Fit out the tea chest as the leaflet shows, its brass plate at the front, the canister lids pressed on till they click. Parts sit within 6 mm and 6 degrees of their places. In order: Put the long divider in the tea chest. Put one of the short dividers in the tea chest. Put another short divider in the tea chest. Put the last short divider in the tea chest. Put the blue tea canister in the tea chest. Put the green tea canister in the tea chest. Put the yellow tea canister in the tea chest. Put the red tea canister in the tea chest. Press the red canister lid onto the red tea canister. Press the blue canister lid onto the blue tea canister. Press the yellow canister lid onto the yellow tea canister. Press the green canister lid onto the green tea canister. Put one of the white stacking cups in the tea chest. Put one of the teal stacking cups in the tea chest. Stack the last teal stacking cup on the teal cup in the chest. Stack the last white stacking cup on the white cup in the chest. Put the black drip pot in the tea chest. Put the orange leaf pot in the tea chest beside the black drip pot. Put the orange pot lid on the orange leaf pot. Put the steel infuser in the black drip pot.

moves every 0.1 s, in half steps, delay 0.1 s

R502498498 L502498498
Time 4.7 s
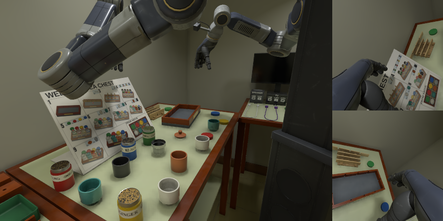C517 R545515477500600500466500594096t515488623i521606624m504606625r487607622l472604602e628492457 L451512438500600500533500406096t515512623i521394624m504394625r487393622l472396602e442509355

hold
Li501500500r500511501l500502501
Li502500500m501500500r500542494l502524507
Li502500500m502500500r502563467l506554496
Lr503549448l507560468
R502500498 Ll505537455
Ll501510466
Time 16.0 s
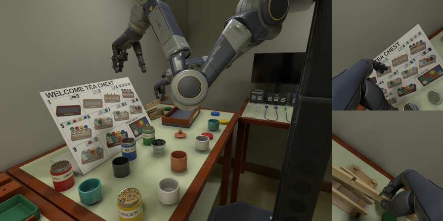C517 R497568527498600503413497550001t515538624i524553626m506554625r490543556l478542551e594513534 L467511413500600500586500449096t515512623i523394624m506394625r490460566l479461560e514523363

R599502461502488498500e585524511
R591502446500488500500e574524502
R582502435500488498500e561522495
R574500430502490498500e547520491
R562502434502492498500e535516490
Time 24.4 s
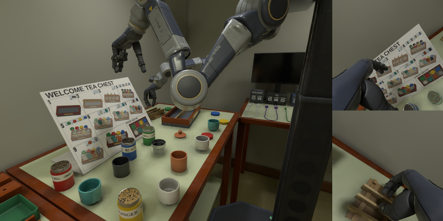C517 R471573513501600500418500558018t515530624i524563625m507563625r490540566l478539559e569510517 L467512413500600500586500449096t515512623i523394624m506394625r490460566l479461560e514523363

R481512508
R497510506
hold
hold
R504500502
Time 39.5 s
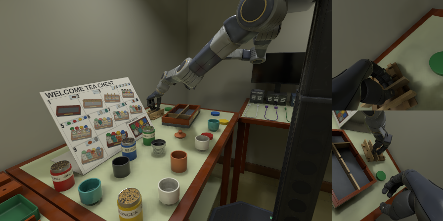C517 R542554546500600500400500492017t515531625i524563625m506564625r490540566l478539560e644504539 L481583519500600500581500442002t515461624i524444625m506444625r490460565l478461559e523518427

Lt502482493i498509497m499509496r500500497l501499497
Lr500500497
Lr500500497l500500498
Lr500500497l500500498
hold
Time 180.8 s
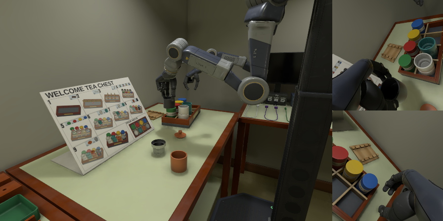C517 R543553543500600500406500534030t515524624i524570625m506570625r490540566l478539560e641524523 L506547459500600499538499408049t515486624i524423625m506422625r490458556l478458551e572531398

R533500602502536500500 L552500594502518500500
R535498602502536500500e506490517 L554498594502518500500e460494496
R533498600500536500500e506488523 L554498596502518500500e450492498
R529498588500532500500e500488522 L552498594502516500500
R523500567502526500500e498490518 L552498594500516500500
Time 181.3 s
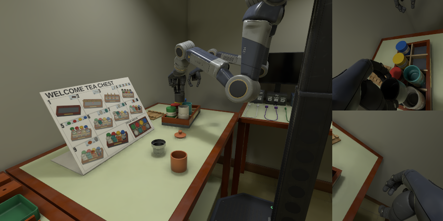C517 R551553570500600500422500562030t515524624i524570625m506570625r490540566l478539560e643522526 L521547485500600500522500403049t515486624i524423625m506422625r490458556l478458551e561529398

R513502542502516500500e499494510 L552498594500518500500
R508504519500508500500 L552498594502518500500
R504502504 L552498594502516500500
L552504594502518500500
L549524588502518500500
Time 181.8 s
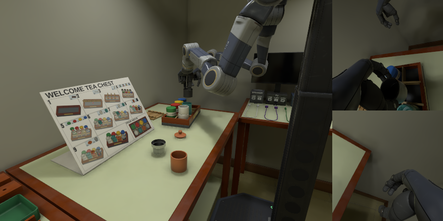C517 R553554574500600500425500566030t515524624i524570625m506570625r490540566l478539560e643522527 L535549511500600499505499400049t515486624i524423625m506422625r490458556l478458551e544522411

L542544575502514498500
L527558549502508498500
L513560524
R500498496 L506544505504500500500
L500526498
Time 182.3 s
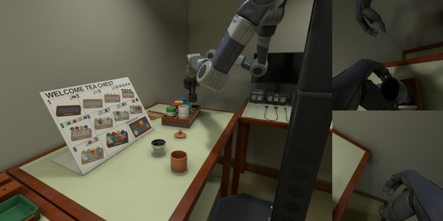C517 R553554574500600500425500566030t515524624i524570625m506570625r490540566l478539560e643522527 L541562521500600500500500400049t515486624i524423625m506422625r490458556l478458551e544521418

hold
L498502498
hold
hold
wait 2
L501498494
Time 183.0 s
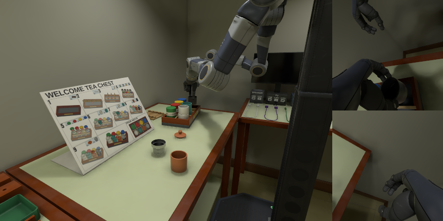C517 R553554574500600500425500566030t515524624i524570625m506570625r490540566l478539560e642522527 L540563521500600500500500400049t515486624i524423625m506422625r490458556l478458551e544521418

R501498494 L499498492
hold
hold
hold
L504508498
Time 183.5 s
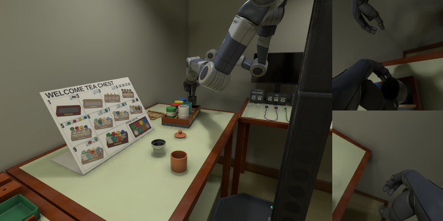C517 R552554574500600500425500566030t515524624i524570625m506570625r490540566l478539560e642522527 L540563521500600500500500400049t515486624i524423625m506422625r490458556l478458551e545522417

L506520501498500500500
L504526500
L502528500
L502534496
L502536496
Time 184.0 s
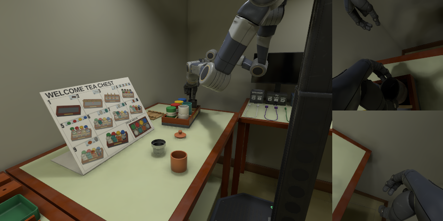C517 R552554574500600500425500566030t515524624i524570625m506570625r490540566l478539560e642522527 L541571521500600499500499400049t515486624i524423625m506422625r490458556l478458551e546522418

L500530496
L500518498
L500508498
hold
hold
Lt500488499i499506499m500506499
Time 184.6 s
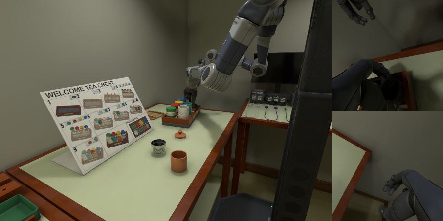C517 R552554574500600500425500566030t515524624i524570625m506570625r490540566l478539560e642522527 L541576521500600499500499400053t515489624i524421625m506421625r490458556l478458551e547522418

L500498498t500501500i500501500m500501500
Lt500501500i500498500m500499500
Lt500502500i500497500m500497500
Lt500502500i500496500m500496500
L502496496t500504500i500494500m500495500r500501502l500501502
L502488496t500503500r501503503l500502504
L500478496t500501500r500501506l500501503
L497458494r500500504l501502503e486496496
